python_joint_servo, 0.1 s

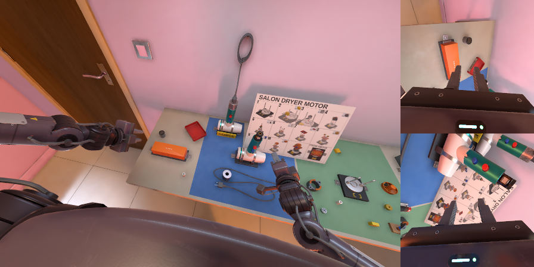R joints -9 61 -48 126 42 -38 -87, 459 -235 193, 89 -1 -46, 39 58 72, 44. L joints -13 116 -31 129 -3 -17 16, 433 354 227, 61 -11 -79, 78 -14 62, 25. Torso joints 855. Base. Camera 125 16 757, 57 12 -81, 21 -98 0
right.servo_j([-0.163, 1.063, -0.840, 2.194, 0.740, -0.668, -1.517])
right.gripper.move(0.044)
left.servo_j([-0.218, 2.028, -0.545, 2.253, -0.052, -0.291, 0.274])
left.gripper.move(0.025)
torso.move(0.855)
base.move(0.000, 0.000, 0.000)

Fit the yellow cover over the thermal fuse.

right.servo_j([-0.185, 1.157, -0.754, 2.208, 0.564, -0.726, -1.193])
